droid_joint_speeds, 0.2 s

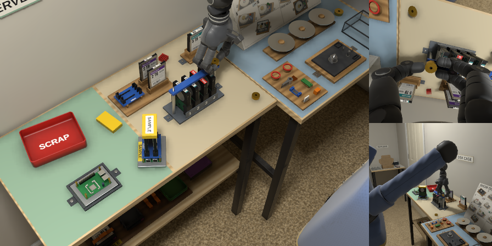R joints 125 15 -108 104 -74 30 74, 696 48 124, 1 0 -100, -23 97 0, 23, tips 0 -23 159, 15 22 160, -15 22 160. Torso joints 443. Camera -95 732 1170, 50 -36 -79, -58 -81 0

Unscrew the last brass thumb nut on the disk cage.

[-0.08, 0.02, 0.10, 0.01, -0.11, -0.06, 1.51, 0.91, 0.000, 0.000, 0.000, 0.000, -0.005, 0.000, 0.000, -0.008, -0.003, 0.007]
